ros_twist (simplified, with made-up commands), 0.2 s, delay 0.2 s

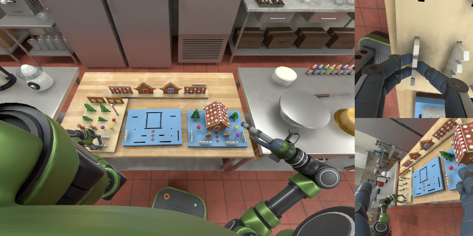R 416 -191 1269, 57 74 -36, 22 -56 -80, 126, tips 0 -75 146, 12 74 147, -12 74 147. L 294 583 891, -4 -18 -98, 97 21 -8, 2, tips 0 11 145, 12 -9 147, -12 -9 147. Base. Camera 97 19 1795, 50 13 -86, 26 -97 0

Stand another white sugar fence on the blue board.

right_twist: {linear: {x: 0.000, y: 0.000, z: 0.000}, angular: {x: 0.00, y: 0.00, z: 0.00}}
right_gripper: {position: 0.126}
right_thumb: {thumb_x: 0.000, thumb_y: 0.000, thumb_z: 0.000}
right_index: {index_x: 0.000, index_y: 0.000, index_z: 0.000}
right_middle: {middle_x: 0.000, middle_y: 0.000, middle_z: 0.000}
left_twist: {linear: {x: 0.001, y: 0.001, z: 0.050}, angular: {x: 0.00, y: 0.00, z: 0.00}}
left_gripper: {position: 0.000}
left_thumb: {thumb_x: 0.000, thumb_y: 0.000, thumb_z: 0.000}
left_index: {index_x: 0.000, index_y: 0.007, index_z: 0.001}
left_middle: {middle_x: 0.000, middle_y: 0.006, middle_z: 0.001}
cmd_vel: {linear: {x: 0.000, y: 0.000}, angular: {z: 0.00}}
